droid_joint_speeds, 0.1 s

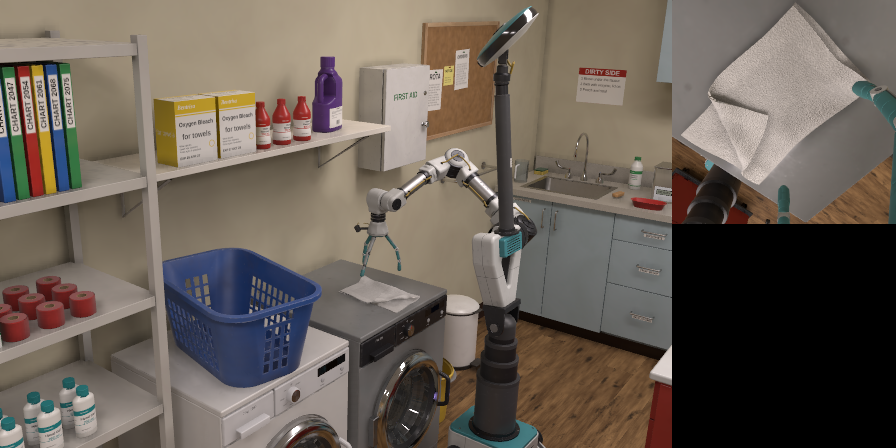R joints 134 7 -113 103 124 -69 159, 521 94 963, 0 -1 -100, 20 -98 1, 175, tips 0 -137 177, 78 45 200, -78 45 200. Torso joints 258. Base. Camera -1052 2261 1971, 61 -74 -29, -77 -64 1

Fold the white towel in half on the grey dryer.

[-0.04, -0.02, -0.25, 0.27, -0.17, 0.37, 0.60, 0.00, 0.000, 0.000, 0.000, 0.000, 0.000, 0.000, 0.000, 0.000, 0.000, 0.000, 0.000, 0.000, 0.00]
